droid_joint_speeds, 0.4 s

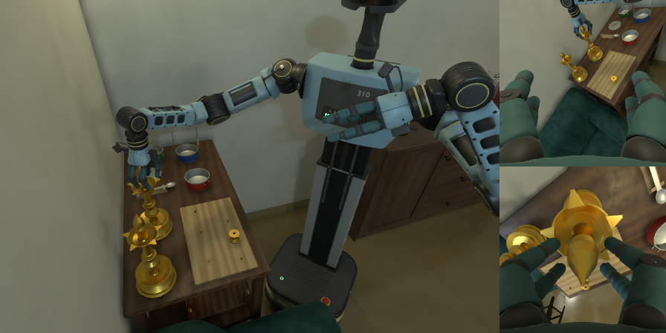R joints 46 47 -15 62 45 -106 150, 520 -506 252, 0 0 -100, -95 -32 0, 51, tips 18 -34 131, 19 33 131, -19 31 131, -19 -31 131. L joints 66 40 -26 117 -79 82 -125, 425 48 571, 19 -83 -53, -91 6 -42, 112, tips 19 66 131, 19 -66 131, -19 -66 131, -19 66 131. Torso joints 813. Base. Camera 980 155 867, -69 -40 -60, -52 86 2

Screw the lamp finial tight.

[-0.04, 0.09, 0.05, 0.25, 0.04, -0.08, -0.04, 0.54, 0.000, 0.000, 0.000, 0.000, 0.000, 0.000, 0.000, 0.001, 0.002, 0.000, -0.003, 0.001, 0.00, 0.00, 0.00, 0.00, 0.00, 0.00, 0.00, 0.00, 0.000, 0.000, 0.000, 0.000, 0.000, 0.000, 0.000, 0.000, 0.000, 0.000, 0.000, 0.000, 0.000, 0.000, 0.000, 0.000]
